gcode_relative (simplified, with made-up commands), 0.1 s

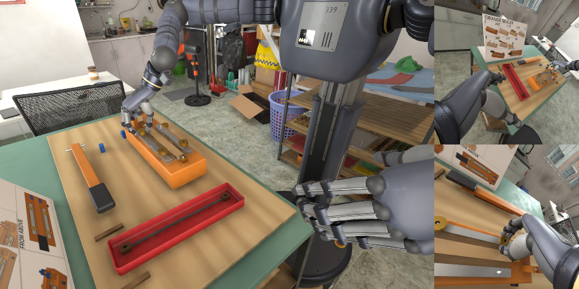R 562 -273 98, 0 0 -100, 96 -28 0, 19, tips 15 29 124, 24 63 125, 6 64 125, -10 43 56, -22 42 51. L 517 297 255, -36 -74 -57, -93 31 18, 96, tips 15 12 123, 21 -106 124, 4 -106 125, -13 -107 122, -28 -104 102. Base. Camera 766 371 441, -51 -67 -54, -78 63 -3

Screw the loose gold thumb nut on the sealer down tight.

T1 G91 G1 X0.0 Y-0.2 Z-0.4 A-0.2 B0.0 C-11.3 S3.7
T1 M100 (thumb) 0.0 1.0 -0.4
T1 M100 (middle) 0.1 -1.3 -0.9
